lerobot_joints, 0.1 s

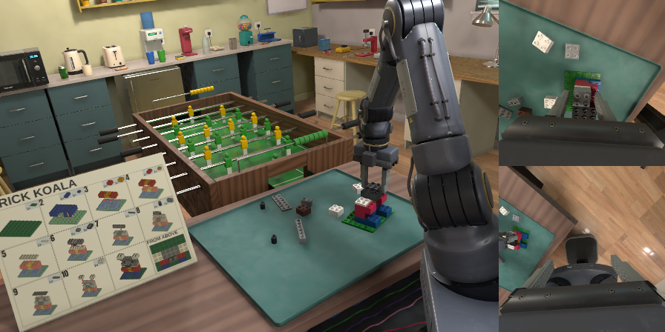R joints 91 -42 96 82 22 95 8, 376 -34 380, 0 0 -100, 0 -100 0, 110. L joints -12 28 -36 110 -5 41 -43, 408 332 94, 0 0 -100, -45 -89 0, 48. Torso joints 572. Base. Camera -637 341 642, 86 29 -41, 28 -96 -10
{"right_j1.pos": 91.4, "right_j2.pos": -41.7, "right_j3.pos": 96.4, "right_j4.pos": 81.6, "right_j5.pos": 21.5, "right_j6.pos": 94.9, "right_j7.pos": 7.7, "right_grip.pos": 100, "left_j1.pos": -11.9, "left_j2.pos": 27.6, "left_j3.pos": -35.9, "left_j4.pos": 109.7, "left_j5.pos": -4.8, "left_j6.pos": 40.6, "left_j7.pos": -43.1, "left_grip.pos": 44, "t1.pos": 571.6, "forward.pos": 0.0, "left.pos": 0.0, "turn_left.pos": 0.0}

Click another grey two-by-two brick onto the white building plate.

{"right_j1.pos": 91.5, "right_j2.pos": -41.7, "right_j3.pos": 96.4, "right_j4.pos": 81.6, "right_j5.pos": 21.5, "right_j6.pos": 94.9, "right_j7.pos": 7.7, "right_grip.pos": 100, "left_j1.pos": -13.9, "left_j2.pos": 25.6, "left_j3.pos": -36.4, "left_j4.pos": 107.4, "left_j5.pos": -5.8, "left_j6.pos": 45.1, "left_j7.pos": -41.8, "left_grip.pos": 44, "t1.pos": 571.6, "forward.pos": -0.1, "left.pos": -0.1, "turn_left.pos": 0.0}
